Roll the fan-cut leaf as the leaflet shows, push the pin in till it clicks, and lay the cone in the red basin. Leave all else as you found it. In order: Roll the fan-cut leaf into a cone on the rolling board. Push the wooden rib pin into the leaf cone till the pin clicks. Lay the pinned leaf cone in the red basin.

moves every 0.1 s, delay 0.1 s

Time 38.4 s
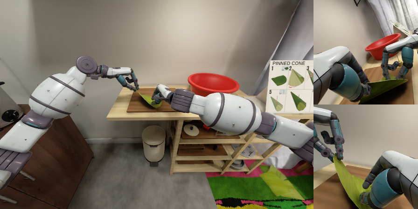C535 R494583385452579538503458591001t521542653i524574655m508554593e627568298 L468565392545589511425544451000t522451653i525434655m509444579e373584291 E500536

R495507496e497506500 L514500500500506517500t502492498i501509497
R494509496e497507500 L514501499500504517500t502493498i501507498
R496508497e498505500 L515500501499503517500t502492497i501508497
Re499503500 L517499504497502517500t502491497
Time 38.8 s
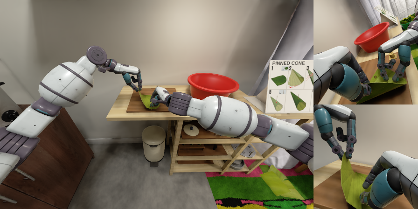C535 R492586383452579538503458591001t521543653i524574655m508554593e625571298 L473565392524597507413525458000t522451653i525434655m509444579e378574300 E500536

Rt500499501 L517497507495502517500
R500501501 L518497507494502517500
L514497506495501513500
Rt499497501 L507498503497500507500
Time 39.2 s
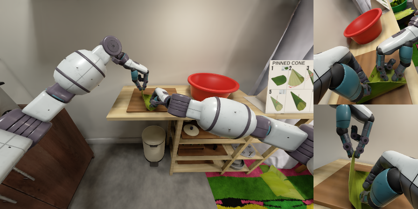C535 R492587383452579538503458591000t522544653i524574655m508554593e625571298 L478565394501600501409501459000t522451653i525434655m509444579e388563310 E500536

Lt502493498i501507498
Rt498497501 L499500500t502494498i501506498
Rt498497501 Lt502497499i501504499m500501501
Rt498496501 Lm500501503
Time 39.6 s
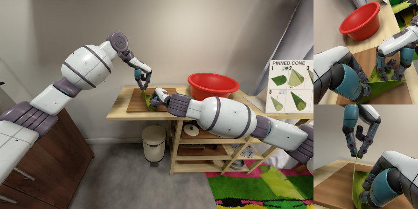C535 R492587383452579538503458591000t522544653i524574655m508554593e625571298 L480564395495600498409494459000t522451653i525434655m509444579e392560313 E500536

Lm500501504
Li500504499
hold
Rt498495500
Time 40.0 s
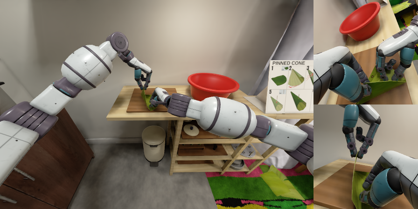C535 R492587383452579538503458591000t522544653i524574655m508554593e625571298 L480564395495600498409495459000t522451653i525434655m509445582e391560313 E500536

L501501501
Rt497495500
Rt497495501
hold
